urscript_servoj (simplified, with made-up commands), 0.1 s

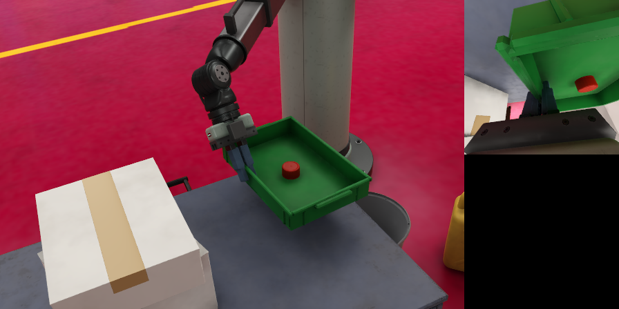R joints 16 78 155 137 33 -58 -65, 899 -138 659, 48 35 -81, -59 80 -1, 9. Camera 1712 13 1307, -79 -17 -58, -14 98 -10
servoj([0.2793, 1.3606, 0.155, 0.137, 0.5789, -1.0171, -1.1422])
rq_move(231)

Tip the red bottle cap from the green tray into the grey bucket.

servoj([0.2572, 1.3621, 0.142, 0.125, 0.5782, -1.0436, -1.1834])
rq_move(255)
